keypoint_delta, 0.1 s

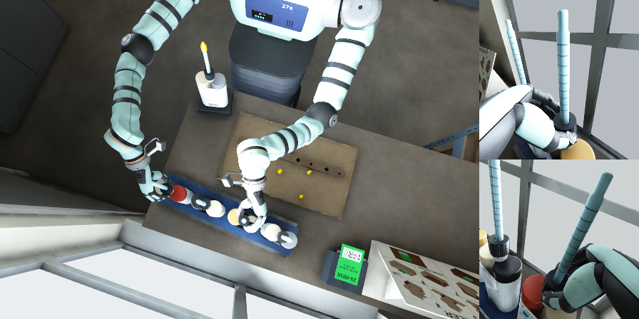R -215 816 87, 46 89 -9, -20 0 -98, 23, tips 13 21 104, 18 56 105, 3 58 105. L 11 814 -3, -47 75 -47, -71 1 71, 24, tips 13 -21 105, 18 -57 105, 3 -58 105. Base. Camera 1061, 0 98 21, 100 0 0

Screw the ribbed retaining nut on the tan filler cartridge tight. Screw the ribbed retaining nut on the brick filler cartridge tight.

R512501522490499441475499478t502520494i500488496m500492497 L521501468484501560440501567t501481494i499510497m500506499 B500500500
